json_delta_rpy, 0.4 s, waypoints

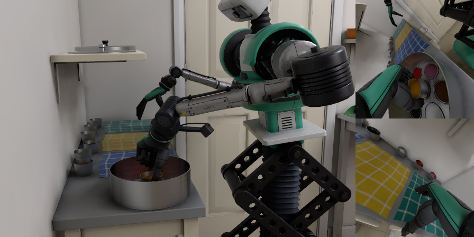R 405 -437 882, 0 0 -100, 100 0 0, 96, tips 15 -12 123, 21 106 124, 4 106 125, -13 107 122, -28 104 102. L 401 255 859, 26 5 -96, -13 99 1, 34, tips 16 -11 124, 15 -74 125, 6 -45 63, -10 -43 56, -22 -42 51. Base. Camera 378 1169 1211, -5 -98 -21, -100 6 -2

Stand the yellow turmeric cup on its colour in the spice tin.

{"right": {"position": {"x": -0.2, "y": 0.0, "z": 0.2}}, "left": {"position": {"x": -0.2, "y": -0.4, "z": -7.0}, "grip": 0.19, "thumb": {"thumb_x": -0.2, "thumb_y": -10.9, "thumb_z": -0.6}, "index": {"index_x": 1.0, "index_y": 10.7, "index_z": -1.7}, "middle": {"middle_x": 0.0, "middle_y": 0.0, "middle_z": -0.1}, "ring": {"ring_x": -0.3, "ring_y": 0.6, "ring_z": 0.2}, "little": {"little_x": 0.7, "little_y": 0.8, "little_z": 0.7}}}
